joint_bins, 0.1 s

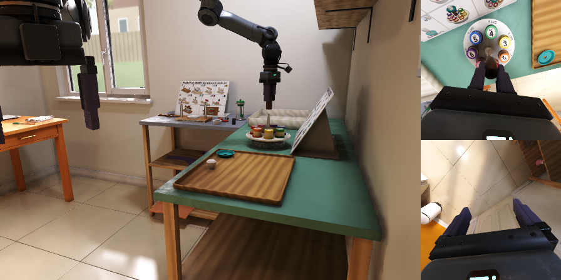R joints 6 2 21 93 -2 -100 -20, 442 -400 306, 0 0 -100, 0 100 0, 94. L joints -51 24 47 90 -66 -35 -151, 25 585 227, 0 0 -100, -1 -100 0, 27. Torso joints 777. Base. Camera 834 -465 374, -74 62 -26, 65 76 -2

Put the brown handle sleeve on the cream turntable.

128 128 128 128 128 128 128 255 129 129 127 126 129 129 126 0 128 128 128 128
